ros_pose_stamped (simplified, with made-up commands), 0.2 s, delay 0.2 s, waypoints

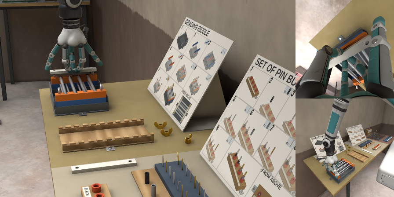R 520 134 98, -1 0 -100, -14 -99 0, 22, tips 0 -20 146, 100 -32 140, 11 15 146, -11 15 146, -90 -29 145. Base. Camera 145 -1547 578, 34 88 -33, 93 -37 -1
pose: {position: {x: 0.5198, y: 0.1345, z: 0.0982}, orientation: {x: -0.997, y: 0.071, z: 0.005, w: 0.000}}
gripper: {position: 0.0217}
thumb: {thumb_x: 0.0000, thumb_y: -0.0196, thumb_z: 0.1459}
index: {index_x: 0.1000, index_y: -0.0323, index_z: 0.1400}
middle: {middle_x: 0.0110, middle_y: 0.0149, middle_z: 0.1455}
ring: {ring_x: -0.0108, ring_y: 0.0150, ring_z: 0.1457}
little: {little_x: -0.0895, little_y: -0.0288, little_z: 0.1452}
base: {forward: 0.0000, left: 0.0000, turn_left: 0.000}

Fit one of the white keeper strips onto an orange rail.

pose: {position: {x: 0.5199, y: 0.1347, z: 0.0938}, orientation: {x: -0.997, y: 0.071, z: 0.004, w: 0.000}}
gripper: {position: 0.0067}
thumb: {thumb_x: 0.0000, thumb_y: -0.0041, thumb_z: 0.1371}
index: {index_x: 0.1000, index_y: -0.0323, index_z: 0.1403}
middle: {middle_x: 0.0062, middle_y: 0.0037, middle_z: 0.1396}
ring: {ring_x: -0.0065, ring_y: 0.0031, ring_z: 0.1397}
little: {little_x: -0.0895, little_y: -0.0287, little_z: 0.1452}
base: {forward: 0.0002, left: 0.0006, turn_left: 0.000}
